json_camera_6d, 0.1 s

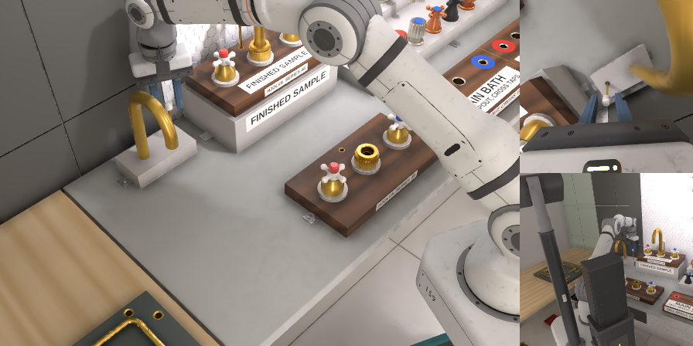R -184 -138 1223, 3 70 71, -95 25 -20, 31. Base. Camera 894, -3 -70 -71
{"arm": {"position": [-0.184, -0.138, 1.223], "rotation": [0.316, 0.669, -0.673, -0.948, 0.246, -0.200], "gripper": 0.031}, "base": [0.000, 0.000, 0.000]}

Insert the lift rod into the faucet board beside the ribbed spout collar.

{"arm": {"position": [-0.184, -0.138, 1.223], "rotation": [0.317, 0.669, -0.672, -0.948, 0.248, -0.200], "gripper": 0.000}, "base": [0.000, 0.000, 0.000]}
